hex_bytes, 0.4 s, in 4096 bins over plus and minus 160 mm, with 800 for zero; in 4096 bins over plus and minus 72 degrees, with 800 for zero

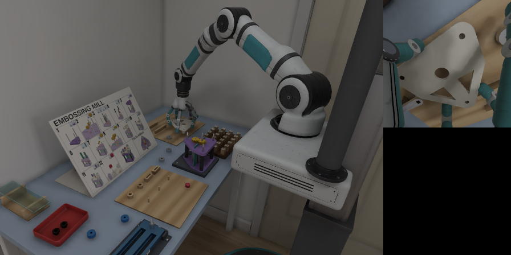R -18 630 1250, 0 100 0, -88 0 47, 101, tips 0 -61 146, 103 -33 137, 34 46 147, -34 46 147, -103 -34 138. Base. Camera 686, 2 46 89, 100 -5 0

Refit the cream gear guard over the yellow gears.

9336DC47B80080080074B80080080079781E84280080080080D80C80885281F82E800800800
